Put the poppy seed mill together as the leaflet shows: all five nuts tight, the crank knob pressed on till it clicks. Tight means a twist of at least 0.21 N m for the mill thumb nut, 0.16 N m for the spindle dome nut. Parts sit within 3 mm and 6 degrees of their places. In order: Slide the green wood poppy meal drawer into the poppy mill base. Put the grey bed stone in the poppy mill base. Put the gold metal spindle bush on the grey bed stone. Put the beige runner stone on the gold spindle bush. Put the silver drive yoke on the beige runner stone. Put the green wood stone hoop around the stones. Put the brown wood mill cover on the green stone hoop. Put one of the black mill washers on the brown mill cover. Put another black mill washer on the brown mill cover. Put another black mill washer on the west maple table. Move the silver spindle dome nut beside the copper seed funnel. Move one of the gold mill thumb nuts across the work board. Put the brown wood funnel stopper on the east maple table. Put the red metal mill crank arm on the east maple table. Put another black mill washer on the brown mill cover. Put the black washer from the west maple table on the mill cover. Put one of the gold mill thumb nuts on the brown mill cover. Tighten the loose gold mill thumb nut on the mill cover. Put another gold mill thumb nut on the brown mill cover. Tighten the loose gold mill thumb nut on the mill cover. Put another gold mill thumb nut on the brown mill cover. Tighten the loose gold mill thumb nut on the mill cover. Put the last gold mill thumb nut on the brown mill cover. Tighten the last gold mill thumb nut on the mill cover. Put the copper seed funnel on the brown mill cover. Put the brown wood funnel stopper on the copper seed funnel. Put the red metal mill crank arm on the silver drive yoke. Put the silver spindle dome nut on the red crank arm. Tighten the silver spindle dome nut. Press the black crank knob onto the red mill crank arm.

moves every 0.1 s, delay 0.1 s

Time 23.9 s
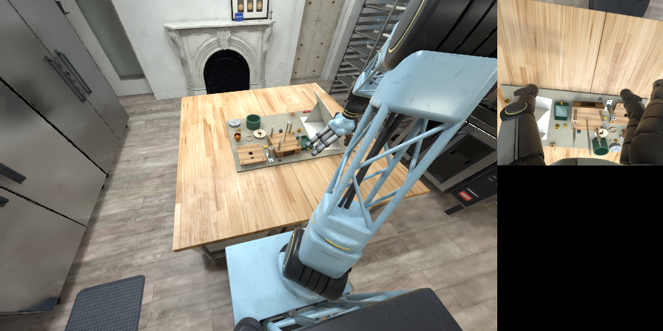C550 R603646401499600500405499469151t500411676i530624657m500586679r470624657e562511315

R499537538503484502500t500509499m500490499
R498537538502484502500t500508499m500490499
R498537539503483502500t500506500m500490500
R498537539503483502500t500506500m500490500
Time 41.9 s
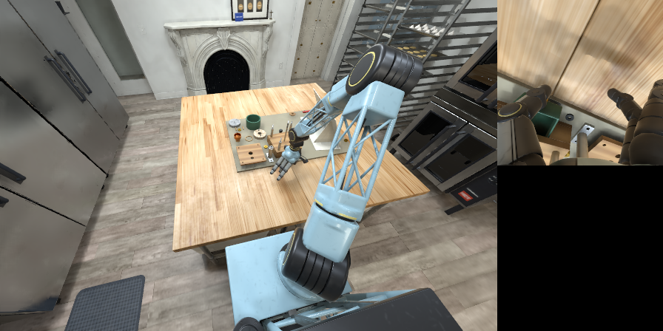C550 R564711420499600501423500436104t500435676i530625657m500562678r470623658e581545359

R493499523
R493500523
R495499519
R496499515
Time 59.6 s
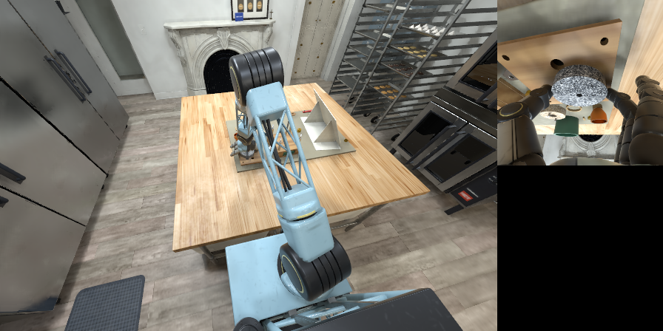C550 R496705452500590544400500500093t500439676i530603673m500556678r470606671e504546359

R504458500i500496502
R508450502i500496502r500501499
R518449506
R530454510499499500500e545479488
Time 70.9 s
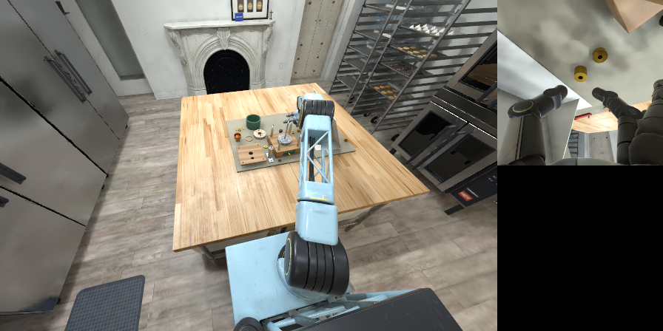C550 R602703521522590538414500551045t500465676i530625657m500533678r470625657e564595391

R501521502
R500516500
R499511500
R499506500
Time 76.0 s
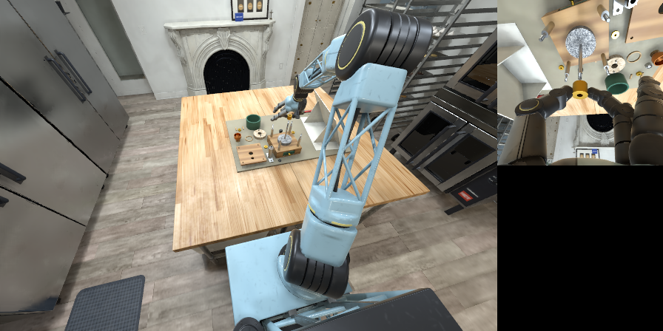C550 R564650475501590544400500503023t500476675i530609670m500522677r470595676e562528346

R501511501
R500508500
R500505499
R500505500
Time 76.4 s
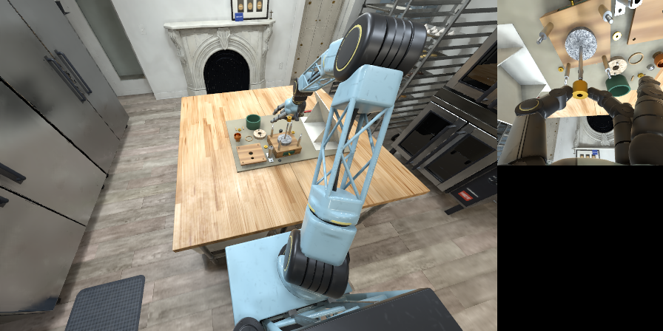C550 R564655475501590544400500503023t500476675i530609670m500522677r470595676e563530348

hold
hold
R500499499
hold
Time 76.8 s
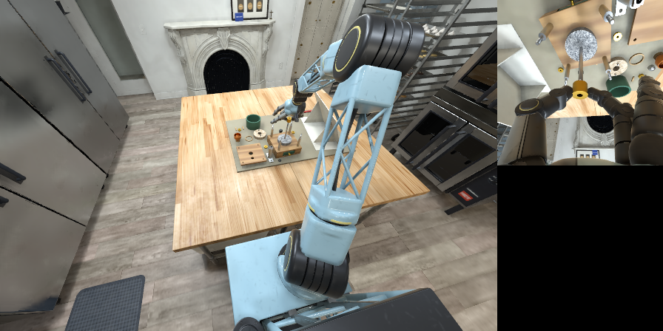C550 R564656475501590544400500503023t500476675i530609670m500522677r470595676e563530349

hold
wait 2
R500509499
R500519499
R499528500
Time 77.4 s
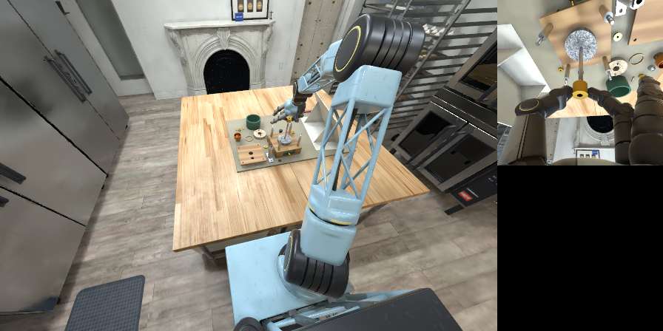C550 R564657475501590544400500503023t500476675i530609670m500522677r470595676e563531349

R500531500
R500531500
R500531499
R500531500
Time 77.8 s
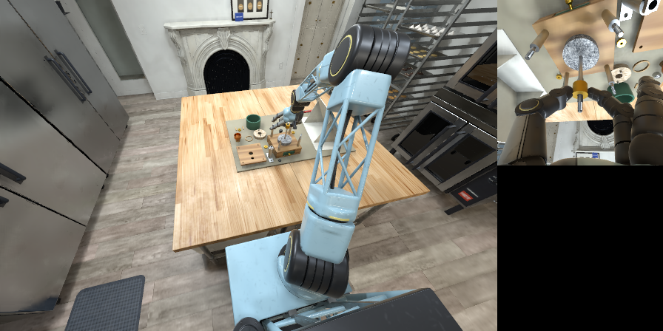C550 R564670475501590544400500503023t500476675i530609670m500522677r470595676e563535355

R500532499
R500531500
R500530500
R500524499
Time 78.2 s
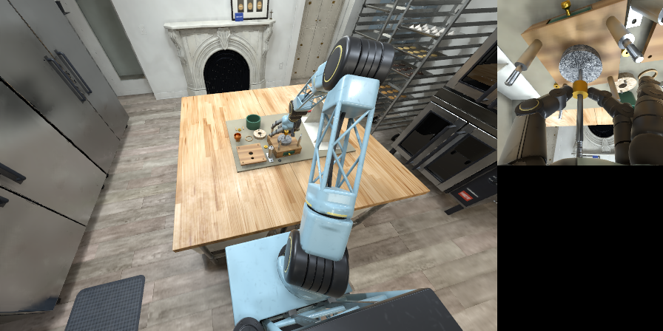C550 R564683475501590544400500503023t500476675i530609670m500522677r470595676e563542361

R500517499
R500511499
R500509500
hold
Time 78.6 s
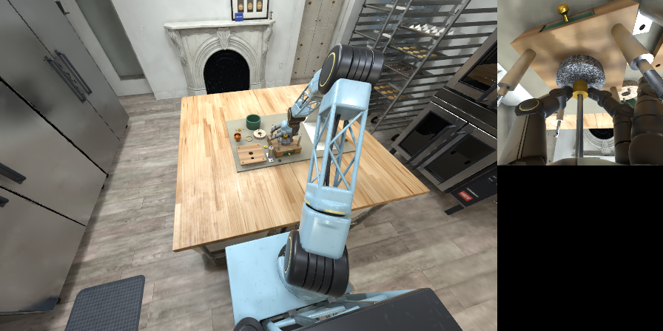C550 R564691475501590544400500503023t500476675i530609670m500522677r470595676e563546365

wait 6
R500501500t500504499m500493498
Rt500499500m500499500
Rm500501500
hold
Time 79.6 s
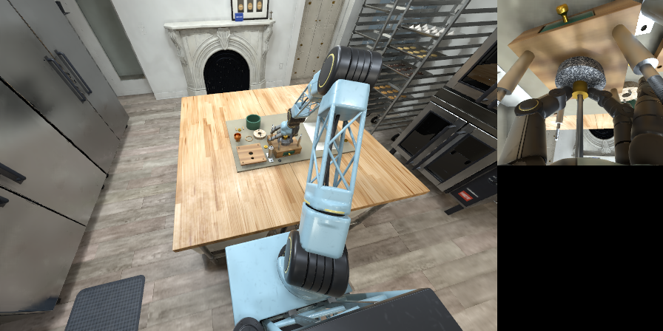C550 R564692475501590544400500503025t500475675i530609670m500522678r470595676e563546366

Rt500499500m500501500
Ri500501499m500501500r500502499
Rt500495500i500502499m500506500r500504498
Rt500492500i500509493m500507500r500516492
Rt500494500i500511492r500520489
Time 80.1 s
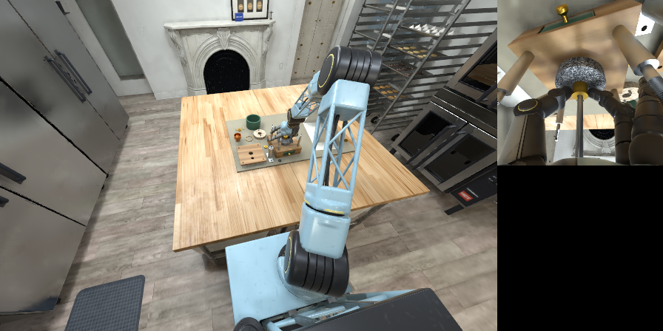C550 R564693475501590544400500503029t500473675i530609669m500525678r470596675e563547366

Ri500510492r500516490
R500496500i500508493r500514490
R500489500i500505495r500510492
R500478499i500504496
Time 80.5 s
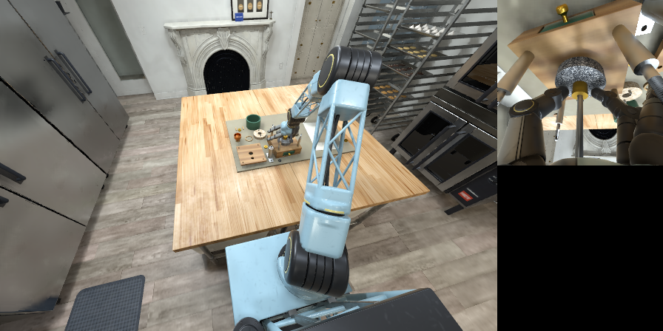C550 R564692475501590544400500503041t500467675i530620661m500531678r470618663e563546365

R500468499r500502498e496483485
R500465500r500503497e496483484
R499470501e499486487
R500481500r500504496
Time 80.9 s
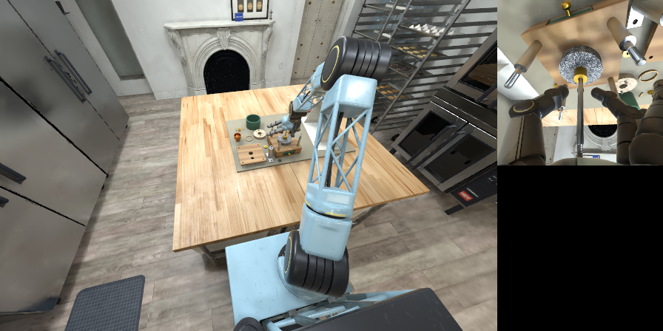C550 R564680475501590544400500503041t500467675i530624657m500531678r470622660e562540360

hold
R500499500
hold
hold
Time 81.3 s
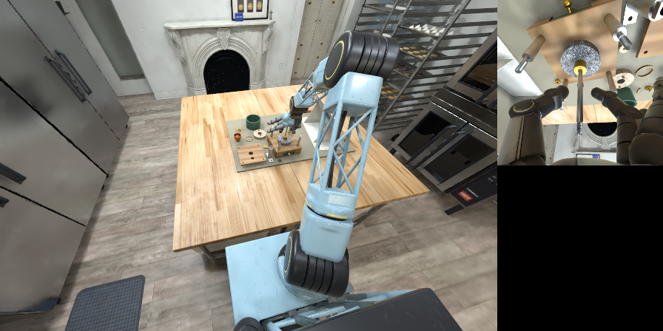C550 R564676475501590544400500503041t500467675i530624657m500531678r470622660e563538358

hold
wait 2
R500489500t500496500m500505500
R500476500t500492500m500508500
R500460500t500489500m500511500
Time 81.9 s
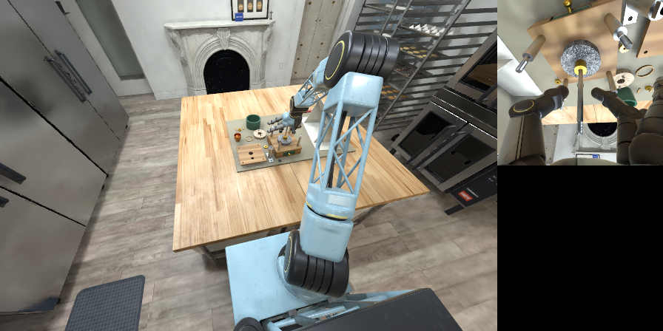C550 R564675475501590544400500503042t500466675i530624657m500532678r470622660e562537357

R498452500t500488500m500511500
R492450507500499500500t500488500m500511500
R483460513t500488500m500511500
R472488521499499501500t500488500m500512500
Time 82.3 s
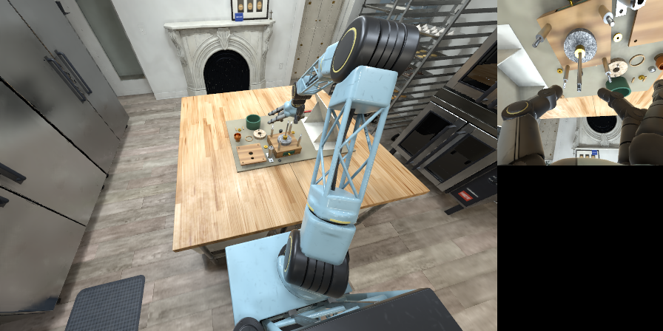C550 R563656476501590544400500502068t500454675i530624657m500545678r470622660e562530349

R464515528499499501500t500488500m500512500
R461530531499498501500t500487500m500512500
R460531530t500487500m500511500
R461530528501498501500t500489500m500509500
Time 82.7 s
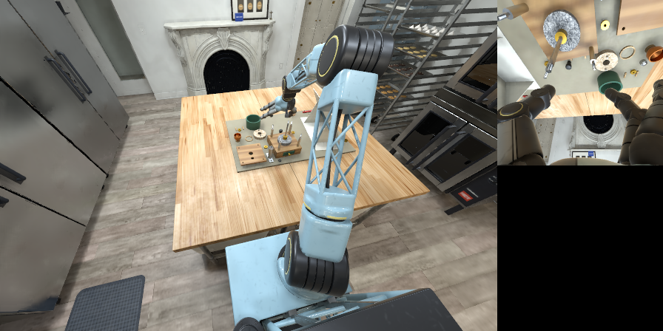C550 R549658486499591543400499500096t500440676i530624657m500559678r470622660e556537357

R461531528501498501500m500506500
R462532529
R463533529500498501500
R468539524
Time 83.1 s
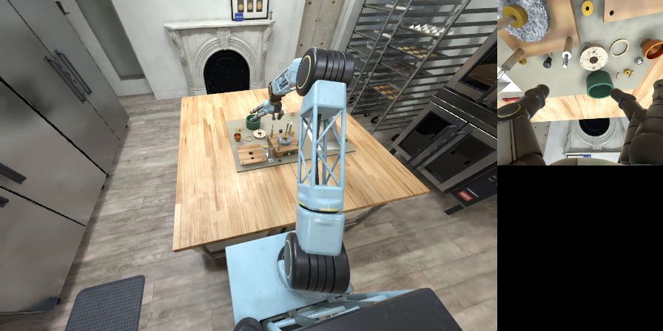C550 R533670498497591542400497498114t500430676i530624657m500568678r470622660e548550370

R476546518
R486551511
R493550504
R500541501
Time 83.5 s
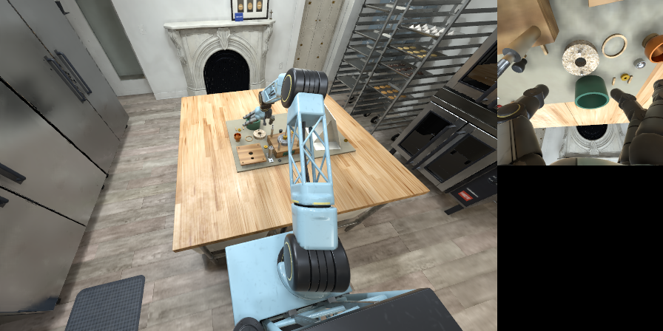C550 R522689507496591541400497497115t500430676i530624657m500568678r470622660e542566381

R501529500
R500514499
R500505499
hold
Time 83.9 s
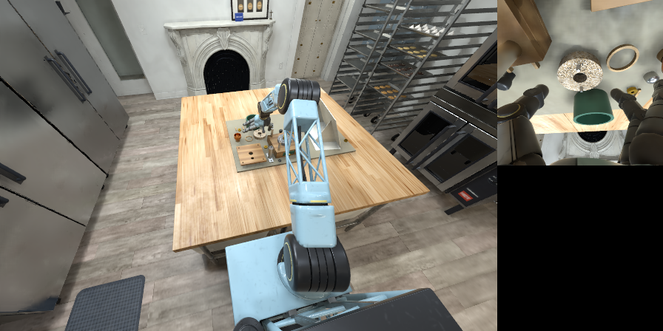C550 R522702507496591542400497497116t500429676i530624657m500568678r470622660e541573385

hold
hold
hold
hold
R500508501500499500500
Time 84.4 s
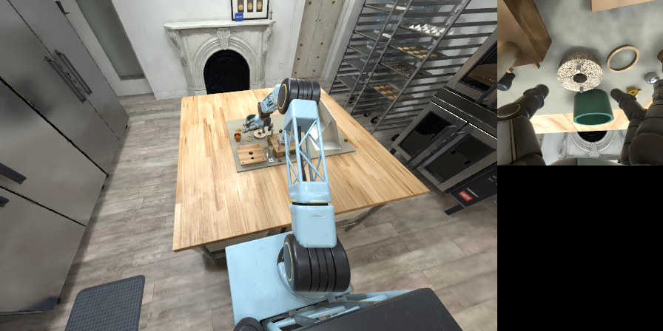C550 R522702507496591542400497497116t500429676i530624657m500568678r470622660e541573385

R500517503500498500500
R500522502
R500521501
R499516499
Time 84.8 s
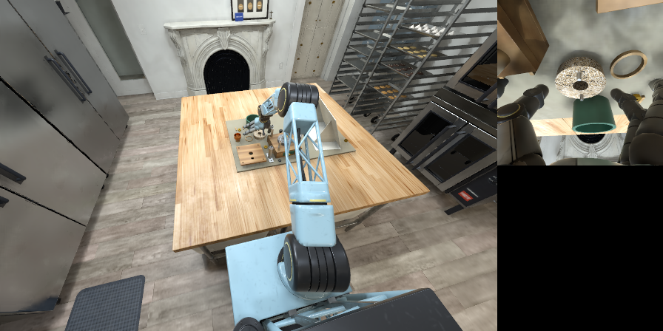C550 R522709508495591542400497495116t500429676i530624657m500568678r470622660e542577387

R500512499
R500506500
hold
hold
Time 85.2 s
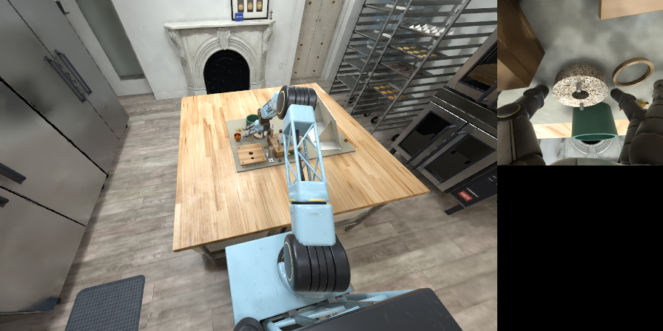C550 R521713508495591542400497495116t500429676i530624657m500568678r470622660e541580388

hold
Rt500504500m500498500r500503497
Rt500508500m500495500
Rt500511500m500492500
Rt500510500m500490500
Rm500490500
Rt500505500m500495500
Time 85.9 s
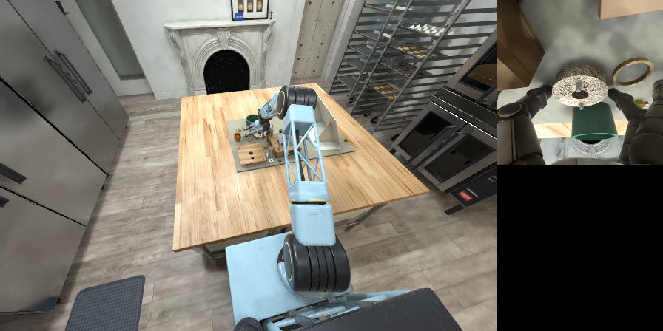C550 R521713508495591542400497495098t500439676i530624657m500561678r470621660e541580388

Rt500498501i500500501m500492500r500503497
Rt500511501i500496503m500474498r500500499
Rt500524499i500493506m500457493r500497503
Rt500529497i500493506m500454490r500494505
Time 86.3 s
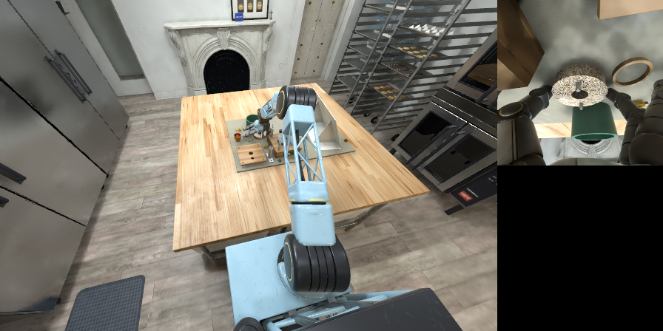C550 R521713508495591542400497495093t500439676i530624658m500556678r470620662e541580388

Rt500532496i500492506m500454489r500494505
Rt500528497i500492506m500458491r500493505
Rt500524498i500492505m500462493r500495504
Rt500522498i500492505m500465494r500496503
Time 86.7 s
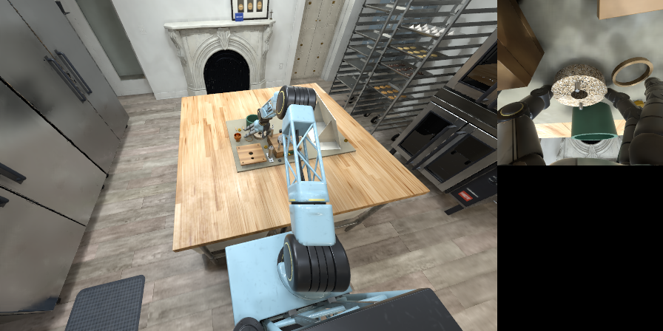C550 R521713508495591542400497495091t500441676i530614665m500554678r470612667e541580388

Rt500520499i500492505m500467495
R501499500t500519499i500492505m500469496
R501493500t500518499i500492505m500470496
R501485500i500491504
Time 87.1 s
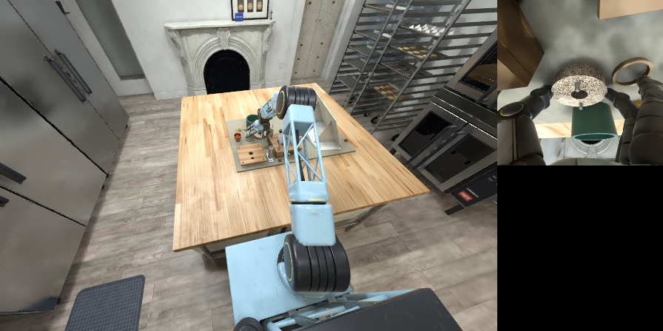C550 R521713508495591542400497495091t500440676i530604671m500555678r470608670e541580388

R500473500
R499462499i500495502
R499451499
R500444500
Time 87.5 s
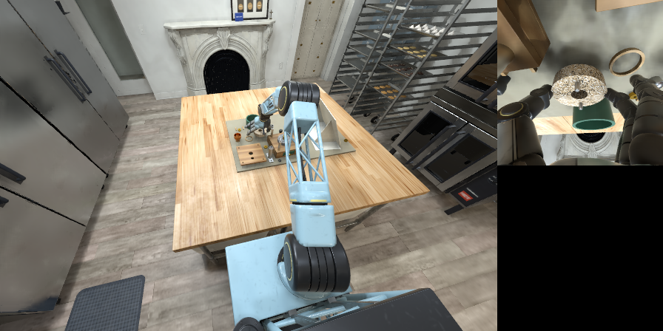C550 R522703507495591542400497495091t500440676i530595675m500555678r470608670e542574385

R502440499500502500500t500520499e498469483
R504441497500504500500t500527497i500501500m500459492e495468481
R507442493500509500500t500533495m500452488
R513445488499515500500i500500501m500451487
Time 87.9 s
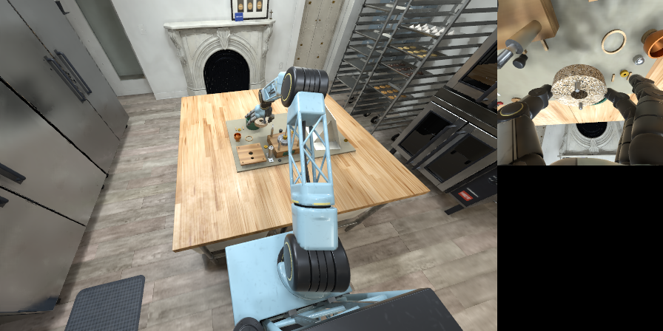C550 R522680507496590543400497497091t500440676i530595676m500554678r470608670e542561378

R520450482499522500500t500534495i500499500
R527456478500529500500
R532464474500534499500
R535471472499538499500
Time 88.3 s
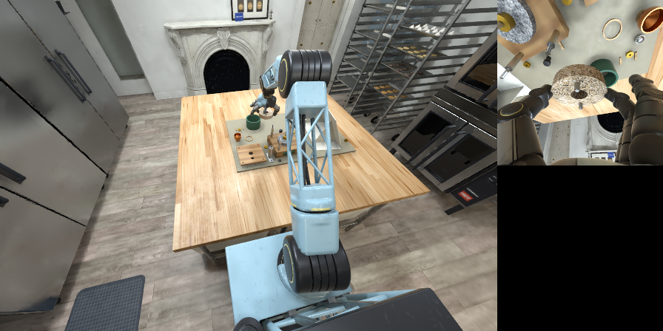C550 R531659500508591542404496528090t500440676i530594676m500554678r470608670e534547368

R537478472499540499500
R537481472499540499500
R536485472499539499500
R535489473499537499500
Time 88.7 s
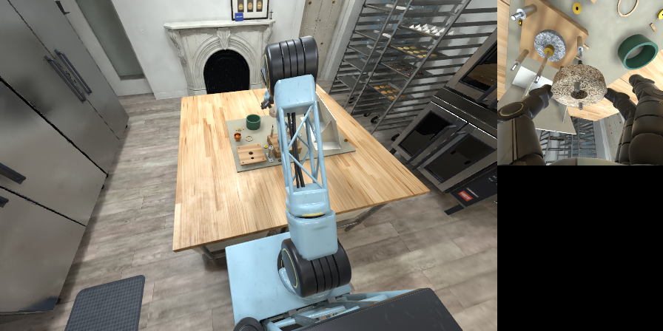C550 R547649488528591531434496575090t500440676i530595676m500554678r470608670e523541361

R533496475499534499500
R530504479499530499500
R519517486499520499500
R508528494499509499500
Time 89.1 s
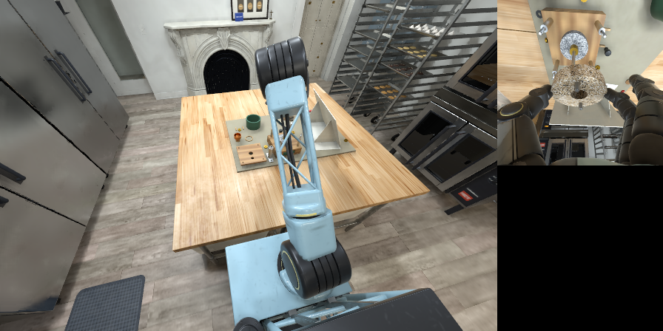C550 R561647477539591513477496597090t500440676i530595676m500554678r470608670e519543362

R502534498
R501534500
R500534499500500499500
R500534499
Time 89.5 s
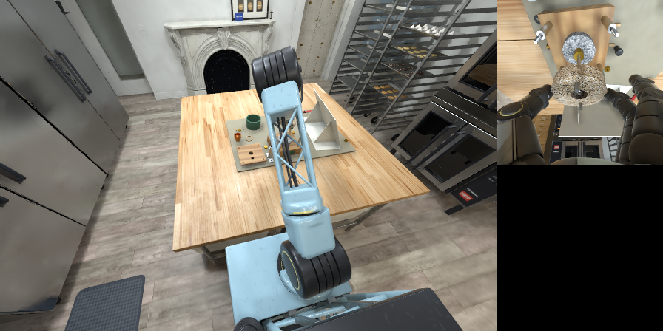C550 R563661476541591509485497599090t500440676i530595676m500554678r470608670e518549367

R499534499
R500532500
R500528499
R499522499
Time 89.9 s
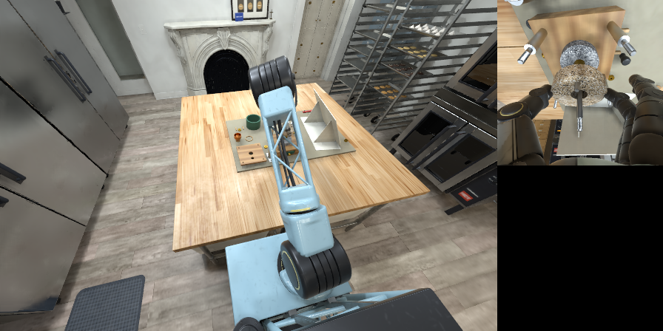C550 R563676476542590509485497599090t500440676i530595676m500554678r470608670e516556372

R499512499
hold
hold
hold
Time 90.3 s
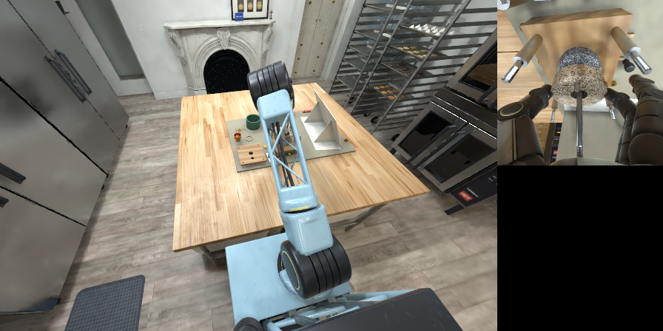C550 R563682476542590509485497599090t500440676i530595676m500554678r470608670e515559373

hold
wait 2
R501503501
R502508502500501500500
R502510501
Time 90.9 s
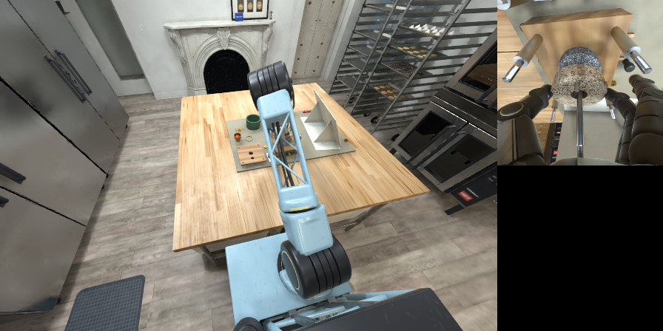C550 R563683476542590509485497599090t500440676i530595676m500554678r470608670e515559374

R500508500
hold
hold
R500498500
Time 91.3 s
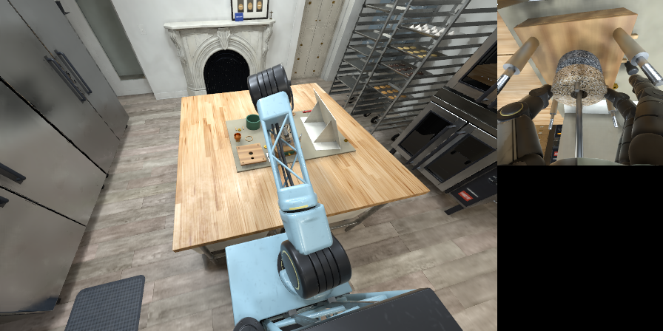C550 R563687476542591509486497599090t500440676i530595676m500554678r470608670e515562375

hold
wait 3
R500504500
R500510500
R500512500
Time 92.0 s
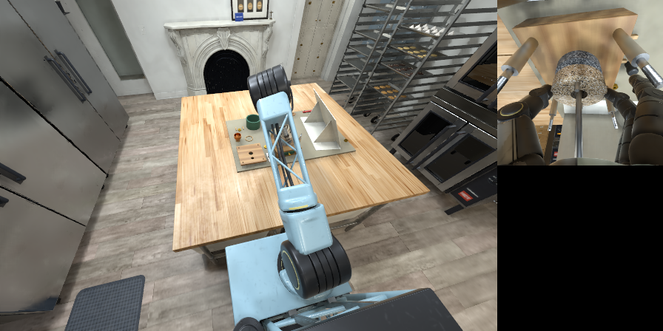C550 R564688476542591509486497599090t500440676i530595676m500554678r470608670e515562376

R500508499
R500503499
hold
hold
